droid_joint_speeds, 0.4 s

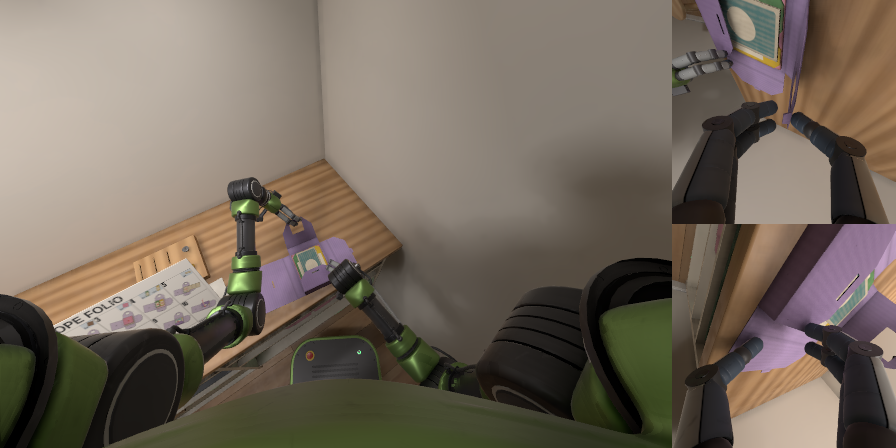R joints -38 -14 114 -23 -98 -23, 411 -32 853, 55 30 -78, 26 83 50, 45, tips 0 -32 145, 12 31 147, -12 30 147. L joints 2 16 95 16 -86 -139, 580 123 954, -14 -63 -76, 83 34 -44, 14, tips 0 16 144, 12 -16 146, -12 -16 146. Torso joints 676. Base. Camera 101 -3 1667, 53 -3 -85, -6 -100 0

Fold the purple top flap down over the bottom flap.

[0.00, 0.00, 0.00, 0.00, 0.00, 0.00, 0.58, 0.000, 0.000, 0.003, 0.000, 0.000, 0.000, 0.000, 0.000, 0.000, -0.01, 0.02, -0.06, 0.00, 0.04, 0.00, 0.98, 0.000, -0.008, 0.002, 0.000, 0.011, 0.001, 0.000, 0.009, 0.001, 0.000, 0.000, 0.000, 0.000]
